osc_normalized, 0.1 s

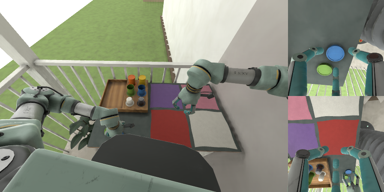R 438 -125 214, 0 0 -100, -91 42 0, 35, tips 0 -30 145, 20 11 144, -20 12 144. L 286 209 39, 0 0 -100, -67 -74 0, 74, tips 0 45 146, 39 -23 147, -39 -23 146. Base. Head 12 52. Camera 97 15 704, 61 12 -79, 20 -98 0

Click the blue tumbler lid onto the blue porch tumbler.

[-0.006, -0.043, -0.047, -0.001, 0.001, 0.104, 0.31, 0.000, 0.000, 0.000, 0.000, 0.000, 0.000, 0.000, 0.000, 0.000, 0.005, -0.005, -0.011, 0.000, 0.000, 0.027, -0.04, 0.000, 0.000, 0.000, 0.000, 0.000, 0.000, 0.000, 0.000, 0.000, 0.000, 0.000, 0.000, 0.000, 0.000]
